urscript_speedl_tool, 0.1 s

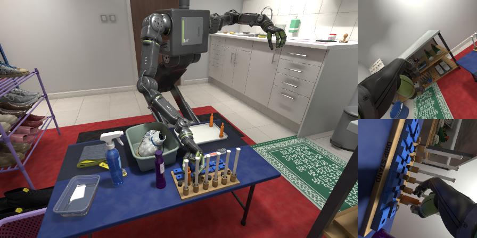R 45 555 577, -35 50 -79, 91 0 -40, 29, tips 14 24 125, 24 69 125, 7 69 125, -10 40 66, -21 39 59. L 584 132 1189, 11 92 -37, -24 39 89, 30, tips 15 -24 124, 21 -69 126, 4 -70 125, -13 -71 121, -27 -72 110. Base. Camera 631, 0 47 88, 100 0 0

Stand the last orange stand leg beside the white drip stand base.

speedl(in_tool([0.007, -0.005, 0.031, 0.00, 0.00, 0.00]), a=5) # right
rq_move(177) # right
set_thumb([0.000, 0.000, 0.000]) # right
set_index([0.000, 0.000, 0.000]) # right
set_middle([0.000, 0.000, 0.000]) # right
set_ring([0.000, 0.000, 0.000]) # right
set_little([0.000, 0.000, 0.000]) # right
speedl(in_tool([0.000, 0.000, 0.000, 0.00, 0.00, 0.00]), a=5) # left
rq_move(174) # left
set_thumb([0.000, 0.000, 0.000]) # left
set_index([0.000, 0.000, 0.000]) # left
set_middle([0.000, 0.000, 0.000]) # left
set_ring([0.000, 0.000, 0.000]) # left
set_little([0.000, 0.000, 0.000]) # left
set_base([0.000, 0.000, 0.00])
